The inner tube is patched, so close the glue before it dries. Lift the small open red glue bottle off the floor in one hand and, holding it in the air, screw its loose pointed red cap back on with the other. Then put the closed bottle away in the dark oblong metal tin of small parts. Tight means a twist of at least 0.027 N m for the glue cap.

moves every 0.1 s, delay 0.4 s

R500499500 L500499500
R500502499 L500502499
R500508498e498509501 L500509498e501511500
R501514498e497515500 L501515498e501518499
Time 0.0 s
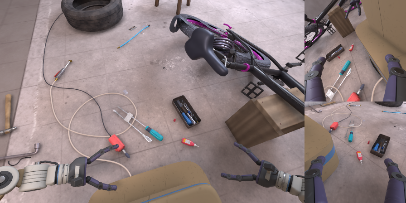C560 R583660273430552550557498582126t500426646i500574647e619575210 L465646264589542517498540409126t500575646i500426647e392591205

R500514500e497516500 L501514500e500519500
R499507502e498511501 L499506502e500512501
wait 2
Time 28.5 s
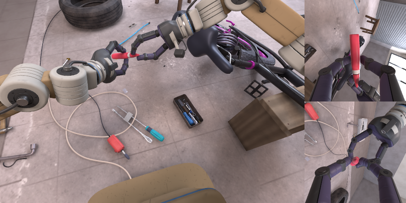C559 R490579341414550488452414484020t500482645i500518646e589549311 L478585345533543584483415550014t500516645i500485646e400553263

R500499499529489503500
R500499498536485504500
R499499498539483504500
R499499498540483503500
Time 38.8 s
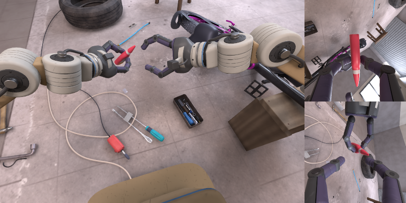C559 R499577334418541540470410531044t500469646i500530647e609564296 L478585345541554573432464564014t500516646i500486646e403558263

R499504497539481480500e501497500 L499498499474483463500
R499504497539481481500e501498500 L499499499474484463500
R496505499535483483500 L498499500475484464500
R492507502528486485500 L498500500476485467500
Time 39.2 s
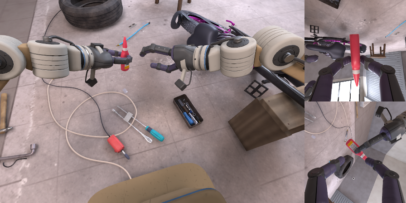C559 R500578333418541540447420474044t500469646i500530647e610563295 L478584345553556564416524549014t500516646i500486646e405563262

R486508505519491490500 L499498500482488474500
R482509507509496496500 L500498499489493483500
R484508507 L500499499495496491500
R489504505 L500499499499499497500
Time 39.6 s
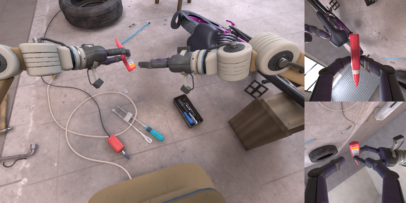C559 R497582333419542541444465425044t500469646i500530647e609563296 L478584345567546558440580506014t500516646i500486646e407570259

R494501502500500500500
L499498499500500500500
hold
hold
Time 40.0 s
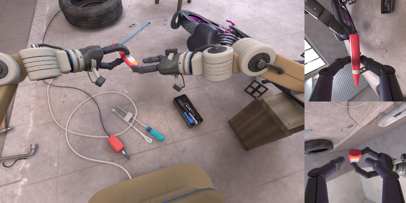C559 R491585336419542541445469422044t500469646i500530647e603567297 L478584345570542558450587497014t500516646i500486646e409573257

R498500501t500501500i500499500
R495501502
R491503504501500499500
R488503505
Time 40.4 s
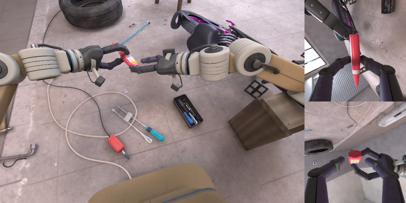C559 R491585336419542541445469422044t500469646i500530647e603567297 L478584345570542558450587497014t500516646i500486646e408573257

R490503504501501500500
R493502503
hold
R499499500
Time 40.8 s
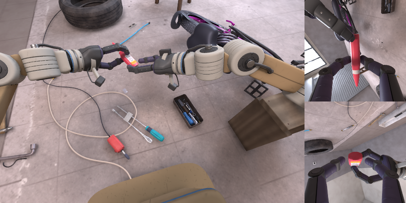C559 R487587339419542541445470422042t500470646i500529647e599569298 L478584345570542558450587497014t500516646i500486646e408573257

hold
Rt500506500i500494500
hold
Rt500506500i500494500
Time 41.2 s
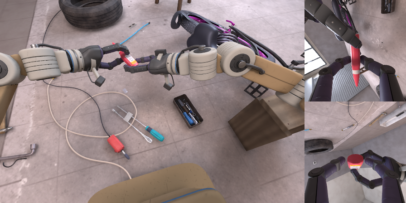C559 R486588339419541542444470422042t500470646i500529647e597570299 L478584345570542558450587497014t500516646i500486646e408573257

Rt500506500i500494500
Rt500506500i500497500
Rt500503499i500494498
Rt500506497i500489496
Rt500507497i500486495
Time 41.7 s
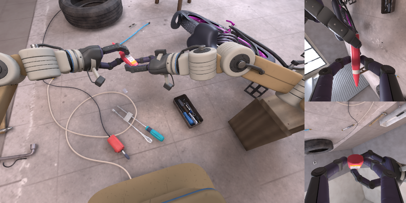C559 R486588339419541542444470422030t500476647i500524647e597570299 L478584345570542558450587497014t500516646i500486646e408573257

Rt500508497
Rt500509497i500486496
hold
Rt500509497
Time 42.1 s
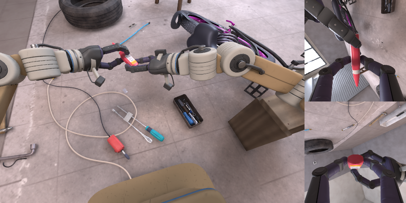C559 R486588339419542542444470422028t500478646i500522647e597570299 L478584345570542558450587497014t500516646i500486646e408573257

hold
Rt500510497i500486495 Lt500492497i500511496
Lt500500499i500501500
Lt500502500i500498500
Lt500504500i500496500
Lt500507500i500492500
Lt500507500i500492500
Lt500504500i500495500
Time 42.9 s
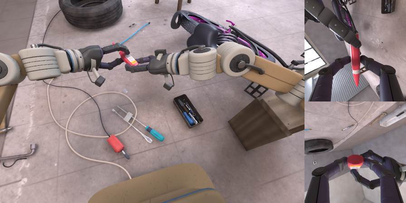C559 R486588339419542542444470422027t500478646i500522647e597570299 L478584345570542558450587497017t500518646i500484647e408573257

hold
L499498498t500511500i500489500
L496496496t500514500i500486500
L492493492
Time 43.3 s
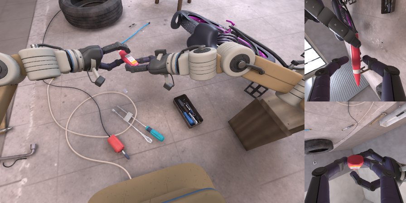C559 R486588339419542542444470422027t500478646i500522647e597570299 L478584345570542558450587497032t500525646i500476647e408573257

R501500500500500499500 L487490488
R506505501500501498500 L482488484
R512512503499503496500 L478486481
R520521504499505494500 L478485481
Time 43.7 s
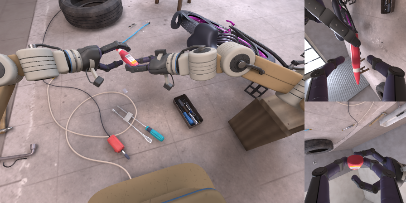C559 R486588339419542542444470422027t500478646i500522647e597570299 L476583343570542558450587497056t500537646i500465647e407573256

R528530505498506492500 L480486482
R532536505497507490500 L485489486
R535540505497507490500 L490492491
R536543503497507490500 L494495495
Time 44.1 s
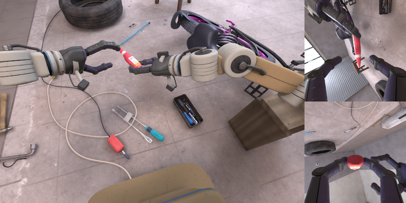C559 R491594341424547545440473425027t500478646i500522647e600570297 L467578336569542559450587497059t500539646i500463647e399572251

R535542503497507491500e512503489
R536544503497507491500e510502490
R536545503496506491500
R535544503496505492500
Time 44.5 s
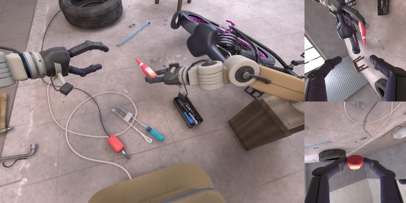C559 R506612343436559549429479433027t500478646i500522647e606572292 L462575332570542558450587497059t500539646i500463647e395571249

R534543503496505493500
R535544503495505494500
R534543503495504494500
R535544503495504494500
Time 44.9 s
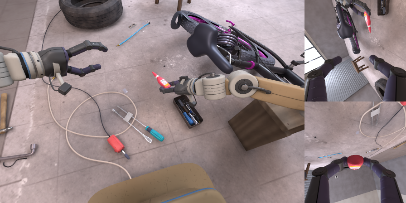C559 R524635345450570551420485441027t500478646i500522647e611573287 L462575332570542558450587497059t500539646i500463647e395571249

R535544503495504495500
R535545503495505494500
R534543502496505493500
R533543501497506492500
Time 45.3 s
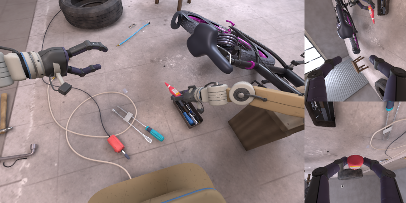C559 R539655346459578547416488447027t500478646i500522647e611576284 L462575332570542558450587497059t500539646i500463647e395571249

R530542500498507490500
R523536499499508489500
R516532497500507490500
R509523497501505492500
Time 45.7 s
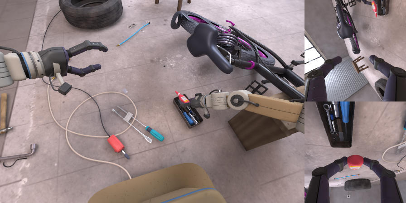C559 R552673347469584545412492454027t500478646i500522647e607581283 L462575332570542558450587497059t500539646i500463647e395571249

R504513498501504495500
R501505499501502497500
hold
hold
